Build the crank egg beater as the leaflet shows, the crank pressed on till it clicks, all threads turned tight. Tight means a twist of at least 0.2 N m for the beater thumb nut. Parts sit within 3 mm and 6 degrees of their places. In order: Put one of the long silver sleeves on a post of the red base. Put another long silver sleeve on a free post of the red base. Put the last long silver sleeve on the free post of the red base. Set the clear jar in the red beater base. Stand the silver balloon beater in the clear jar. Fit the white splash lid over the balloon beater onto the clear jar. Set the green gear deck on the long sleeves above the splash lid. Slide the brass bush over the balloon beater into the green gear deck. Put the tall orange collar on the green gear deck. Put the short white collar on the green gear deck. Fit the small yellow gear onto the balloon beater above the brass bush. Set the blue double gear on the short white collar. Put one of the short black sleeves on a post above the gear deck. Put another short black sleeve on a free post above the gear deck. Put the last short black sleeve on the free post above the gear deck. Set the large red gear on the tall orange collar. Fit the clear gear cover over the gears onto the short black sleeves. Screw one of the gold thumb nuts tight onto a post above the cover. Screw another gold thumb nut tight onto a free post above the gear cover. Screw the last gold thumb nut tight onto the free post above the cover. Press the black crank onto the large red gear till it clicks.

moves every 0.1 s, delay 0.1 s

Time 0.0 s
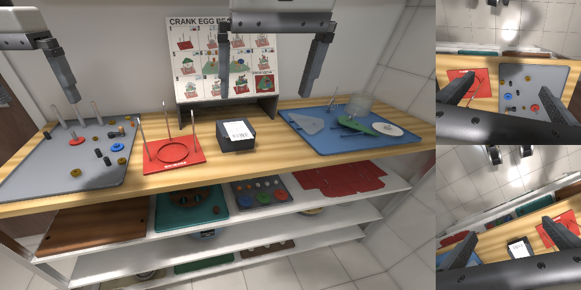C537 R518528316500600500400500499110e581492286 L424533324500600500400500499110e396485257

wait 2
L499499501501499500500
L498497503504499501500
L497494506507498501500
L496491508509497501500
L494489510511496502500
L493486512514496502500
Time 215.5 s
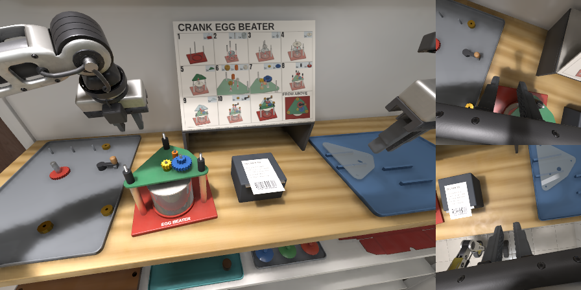C537 R573551313493594533598500519018e627526250 L446560345490588546598500522031e394522282

L449516504493506499500
L449516504493506499500
L450517504493506499500
L450516504493506499500
L449516503493506500500
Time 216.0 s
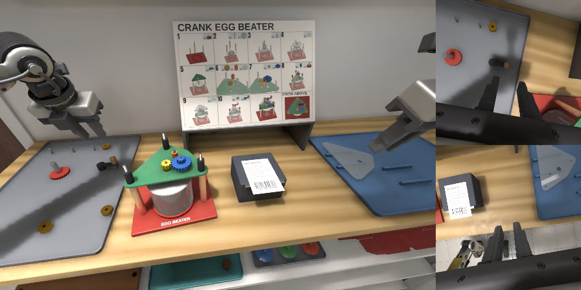C537 R573551313493594533598500519018e627526250 L419569347497594534599500511031e383528269

L449516503494506500500
L449517503493507500500
L449516504493506500500
L452516504493506501500e504500506
L456517503494506501500
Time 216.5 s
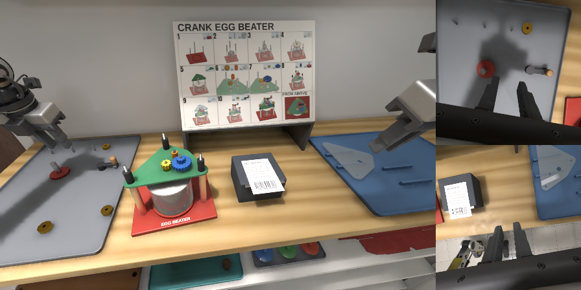C537 R573551313493594533598500519018e627526250 L388579349501598520600500498031e381531267

L467517502496504501500
L483519501
L495514501
L499506500
L500501500
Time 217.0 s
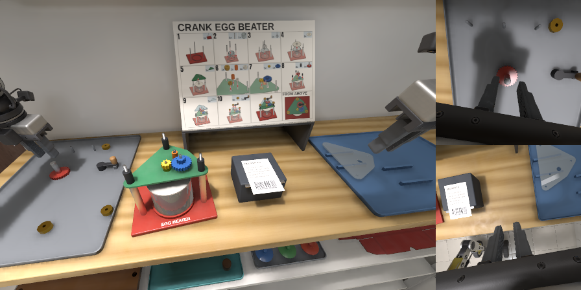C537 R573551313493594533598500519018e627526250 L379586350501599517600500494031e382533269

L500500500500500500500
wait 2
L501508500
L501515500
L500520500
L500521500
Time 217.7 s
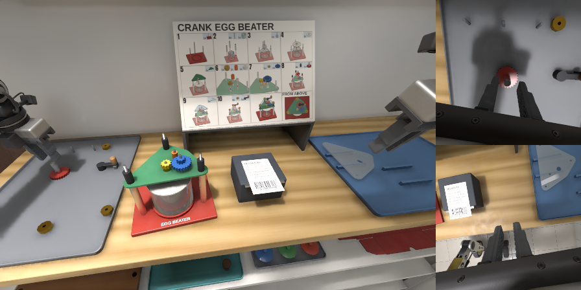C537 R573551313493594533598500519018e627526250 L379591350500599517600500494031e382535269

L500519499501501499500
L500515500
L500508500500500500500
L500503500
hold
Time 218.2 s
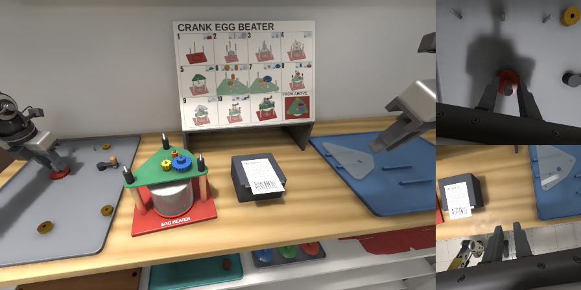C537 R573551313493594533598500519018e627526250 L379598350501598517600500494031e382538269

hold
L500500500500500500469
hold
hold
hold
hold
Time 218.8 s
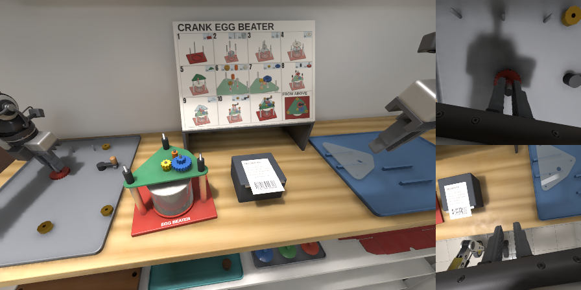C537 R573551313493594533598500519018e627526250 L379598350501599517600500494013e382538269

hold
L501491500
L503481499
L513474496
L525472494
L536474491
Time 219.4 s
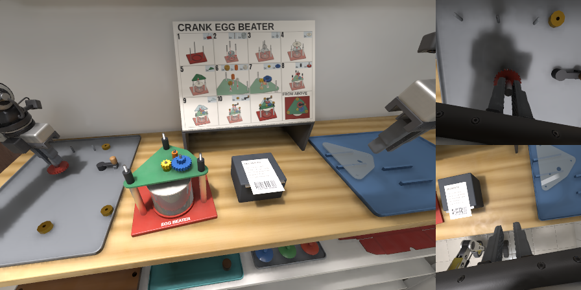C537 R573551313493594533598500519018e627526250 L383590349501598517600500494013e382535268

L543478490500499500500
L546480489
L546480488
L546479489e504490506
L546479489e505489507
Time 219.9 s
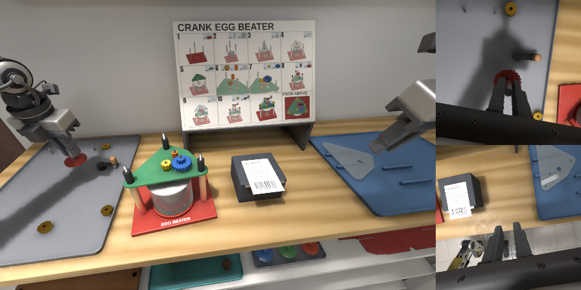C537 R573551313493594533598500519018e627526250 L406578343500598518600501495013e381532266

L546480489e507490510
L547480489499499499500
L547479489
L546480488
L546480489500500500500
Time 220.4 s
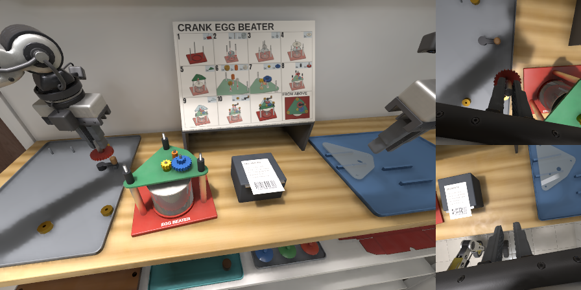C537 R573551313493594533598500519018e627526250 L432567337501599517600500496013e385526272

L546480489
L546479489500499500500
L545480489
L546480489e526482518
L546480489
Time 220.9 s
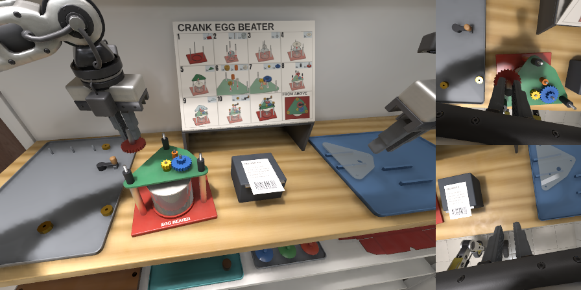C537 R573551313493594533598500519018e627526250 L456556331500599517600500497013e396520283

L543482490
L537487491
L524498494
L512508497
L503509499
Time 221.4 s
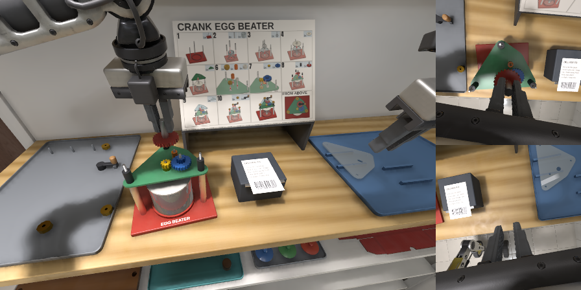C537 R573551313493594533598500519018e627526250 L475550326500598517600500497013e409512290

hold
hold
L500500500
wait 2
L500500500500499500500
L500501500
hold
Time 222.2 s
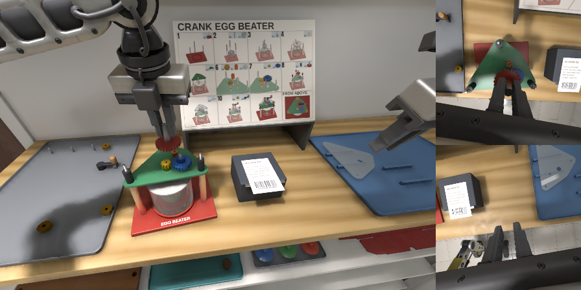C537 R573551313493594533598500519018e627526250 L475552326501599517600500497013e410513291

hold
hold
L500501509
L501503517
L501507518
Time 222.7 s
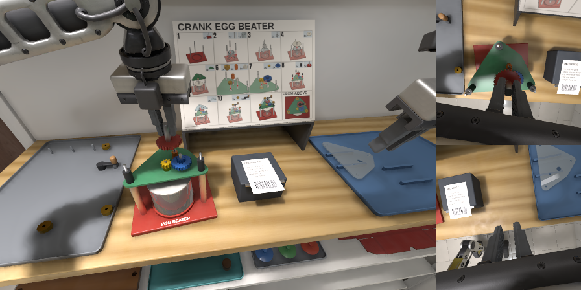C537 R573551313493594533598500519018e627526250 L475553330500599517600500498013e411514292

L501510514
L500514507
L500516502
L500515500
L500512500
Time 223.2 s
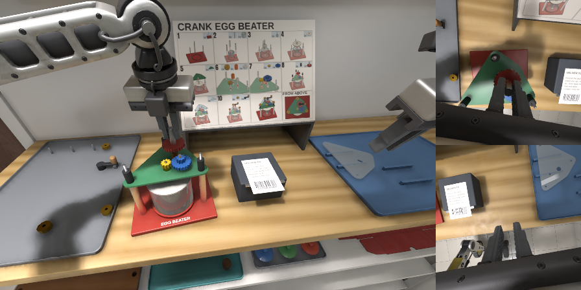C537 R573551313493594533598500519018e627526250 L476559333500599517600500498013e412517293

L500509500
L500507500
L500504500
hold
L500501500
hold
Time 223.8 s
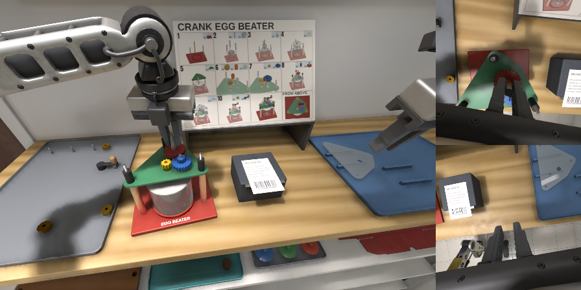C537 R573551313493594533598500519018e627526250 L476563333500599517600500498013e411519293

R501501501500500500540 L500501500500500500513
R506505507498502500540
R512511514497504499540 L500499500
R518517521495505499540 L500492500
R523522526494506499540 L499482500
R527525530493508499500 L497472499
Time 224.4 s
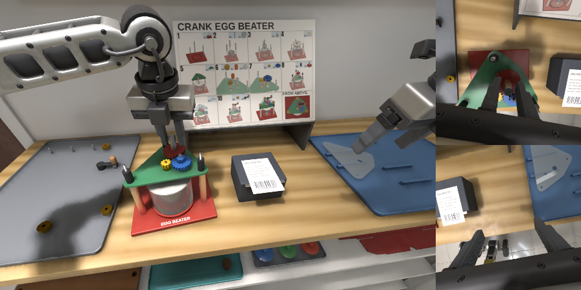C537 R578555318496596529599500515097e627526252 L476562333500599517600500498026e411519293

R528525532493508499500 L492468496500501500500
R529526533493508499500 L478476490502502500500
R528526532493509500500 L464490484504503500500
R527525532493509500500e489501522 L456498481504503500500
R528525533494508500500e486500526 L456501480504503500500
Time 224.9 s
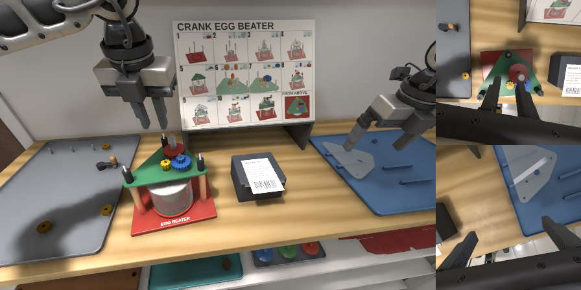C537 R593569335500599516600500499110e623528262 L466550329501598520600500495026e403515287

R529525533494508500500 L457502480504504500500
R528526532493508500500 L456502481504504500500
R524526529494508500500 L456502481504503499500
R519525525495507500500 L457501481504503499500
R512521515 L460501481503503500500
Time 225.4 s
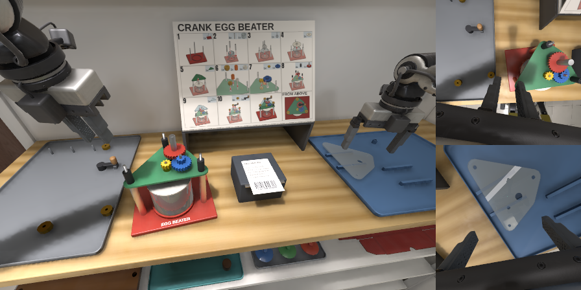C537 R609585353500600501599500483110e609531282 L440551318504595529599499488026e379523262

R504517506 L463501483503503500500
R501509501 L471501486502502500500
R500503501 L480501491502501500500
L490501496
hold
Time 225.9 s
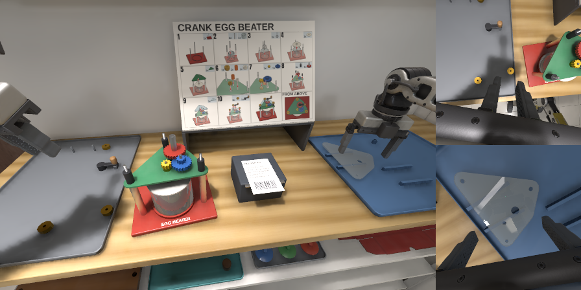C537 R611590356500600500598500481110e608533284 L425551311506594534599500484026e373527247

hold
hold
R501506499
R501513498499499501500
R501519498
R500520500
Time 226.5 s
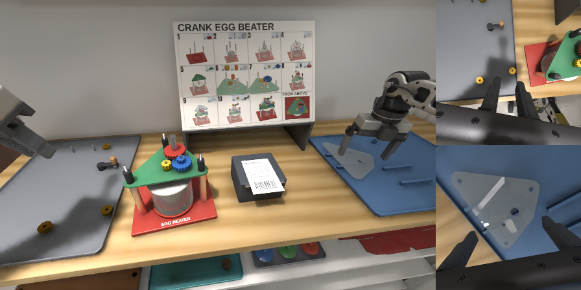C537 R611593355500600500598500482110e608535283 L424551311505594534599500484026e373527247

R500519500
R500515500
R500508500
R500502500
hold
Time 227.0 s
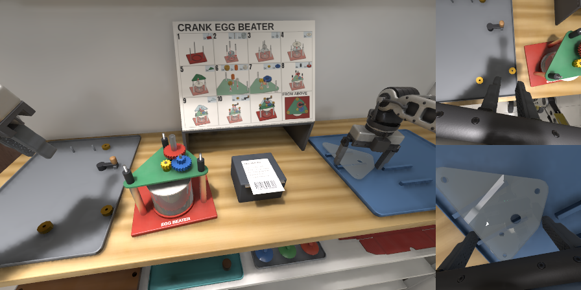C537 R611602355499600499598500482110e607538284 L424551311505594534599500484026e373527246

R500500500501500500492
hold
R500500500500500500500
hold
R500500500500500500494
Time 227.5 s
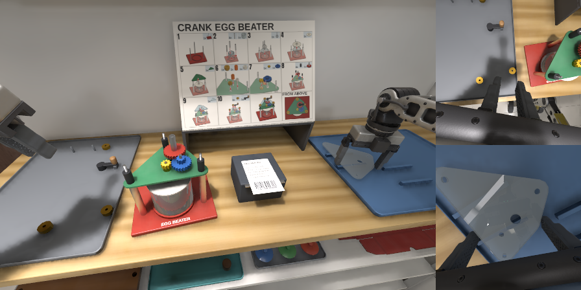C537 R611602355500600500598500482106e607538283 L424551311505594534599500484026e373527247

R500500500500500500490
hold
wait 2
R500491500
R498480499500499500500
R490470494500496500500
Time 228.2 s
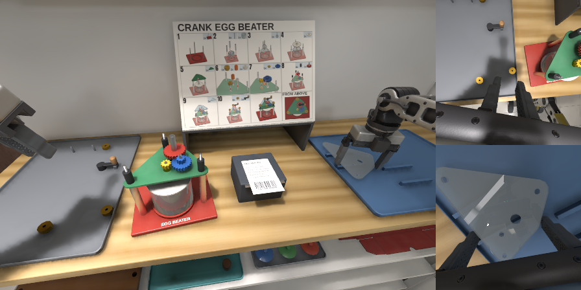C537 R611601355500600500598500482106e607538283 L424551311505594534599500484026e373527246

R480467488500492500500
R472467482500488500500
R466469478500485500500
R463470476499484500500
R462471477499484501500
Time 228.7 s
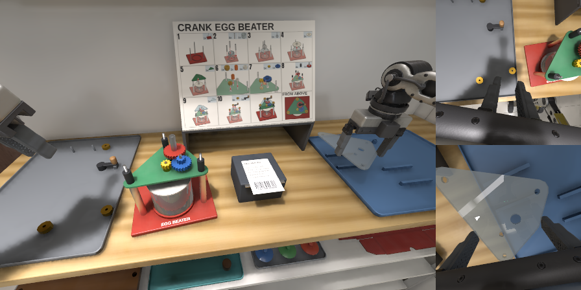C537 R599584348500600501600500499106e613531277 L424551311505594534599500484026e373527247

R460473478499483501500e502488496
R457476479499484501500
R455478482499484500500
R454481484500483500500
R452483485500483501500
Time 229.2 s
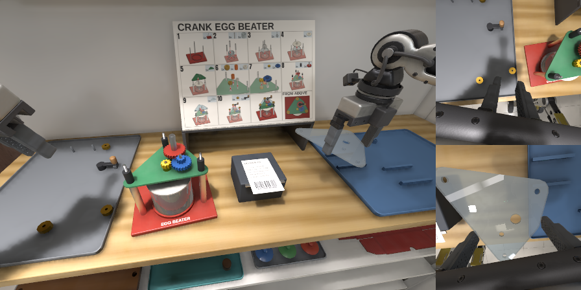C537 R577570337500600500596500529106e614525276 L424551311505594534599500484026e373527247

R451485486499483501500
R450488488499483500500
R449490489500483500500
R449491490500483500500e474488520
R449491491500483501500
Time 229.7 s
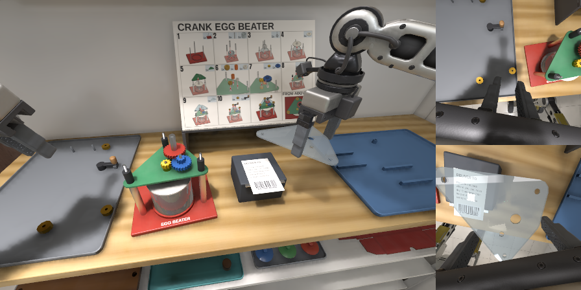C537 R551562330500600499582500558106e605522285 L424551311505594534599500484026e373527247

R449492491500484501500
R448492491500484501500
R448492492500484500500
R449492492500484500500
R449492491500484501500
